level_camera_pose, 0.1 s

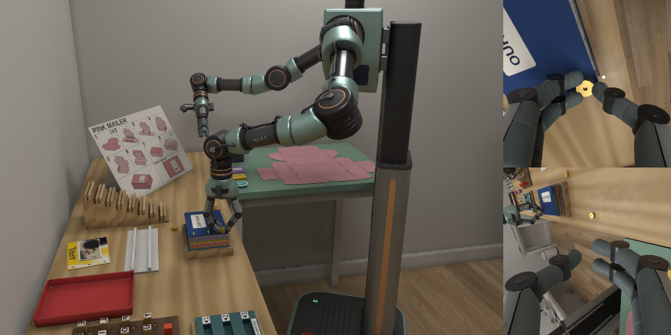R -181 452 1706, 12 63 -77, -9 78 62, 10, tips 0 -14 146, 12 13 146, -12 13 146. L -82 582 1176, 0 100 1, 98 0 -19, 9, tips 0 14 145, 12 -12 146, -12 -12 146. Base. Camera 668, 0 33 94, 100 1 0
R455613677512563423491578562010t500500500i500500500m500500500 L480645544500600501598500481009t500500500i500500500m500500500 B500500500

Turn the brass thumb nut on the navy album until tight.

L479646544500600501576500435000t500488495i500510496m500509497
